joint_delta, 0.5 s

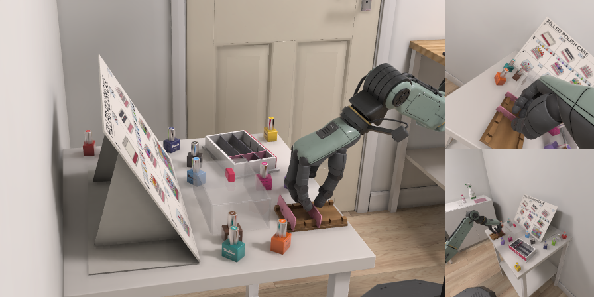R joints -30 -6 123 -20 -80 27, 492 176 41, 7 0 -100, 100 -1 7, 8, tips 19 42 148, 31 70 150, 9 69 150, -13 48 80. Torso joints 638. Base. Camera 916 1152 632, -22 -88 -42, -97 23 2

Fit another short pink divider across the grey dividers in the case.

R500497494500508503492t500503500i500495500m499494500r500500500 B500500500
